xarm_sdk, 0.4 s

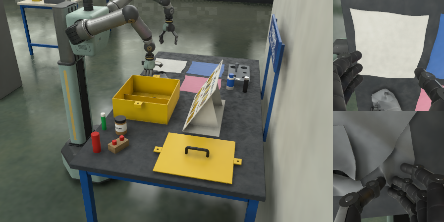R 449 15 19, -1 -1 -100, -9 -100 1, 9, tips 0 -14 145, 23 28 147, 0 13 147, -23 4 147. L 509 371 183, 0 0 -100, 100 -5 0, 90, tips 0 55 145, 23 -53 147, 0 -53 147, -23 -53 146. Base. Camera 969 -1943 912, -17 85 -49, 98 21 1
right.set_servo_cartesian([448.9, 15.4, 19.1, 179.5, 0.4, -5.0])
right.set_gripper_position(60)
right.move_thumb(0.0, -13.5, 145.2)
right.move_index(23.0, 28.5, 147.1)
right.move_middle(0.0, 13.1, 147.4)
right.move_ring(-23.0, 3.8, 146.8)
left.set_servo_cartesian([508.9, 371.3, 182.8, 179.8, -0.2, 86.9])
left.set_gripper_position(606)
left.move_thumb(0.0, 55.0, 145.3)
left.move_index(23.0, -52.8, 146.9)
left.move_middle(0.0, -52.6, 146.5)
left.move_ring(-23.0, -52.6, 146.5)
base.move(0.0, 0.0, 0.0)

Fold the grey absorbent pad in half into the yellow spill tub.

right.set_servo_cartesian([448.8, 16.6, 17.3, 179.6, 0.5, -5.0])
right.set_gripper_position(13)
right.move_thumb(0.0, -9.0, 145.4)
right.move_middle(0.0, 11.9, 146.7)
right.move_ring(-23.0, 0.3, 146.8)
left.set_servo_cartesian([509.1, 371.8, 182.5, 179.8, -0.2, 86.9])
left.set_gripper_position(607)
left.move_thumb(0.0, 54.9, 145.3)
left.move_index(23.0, -53.2, 146.9)
left.move_middle(0.0, -53.3, 146.9)
left.move_ring(-23.0, -52.7, 146.7)
